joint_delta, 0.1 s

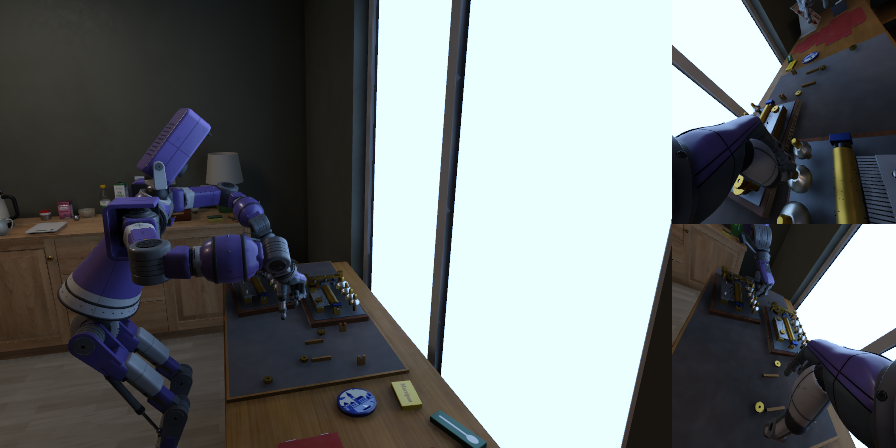R joints 115 82 -88 83 122 -71 -63, 469 -430 206, 0 0 -100, 54 84 0, 47, tips 15 4 124, 15 89 126, 7 43 74, -10 40 66. L joints 114 42 -105 111 63 -41 31, 492 35 111, 1 0 -100, -63 77 -1, 0, tips 15 -42 124, 24 -48 125, 6 -47 125, -10 -42 58. Torso joints 418. Base. Camera 316 -1503 748, 25 93 -27, 97 -26 0

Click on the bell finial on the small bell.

R501496500494500498499499t500501500i500500500m500500500r500500500 L485494493487492510498500t500495499i499501499m500500499r500500502 B500500500
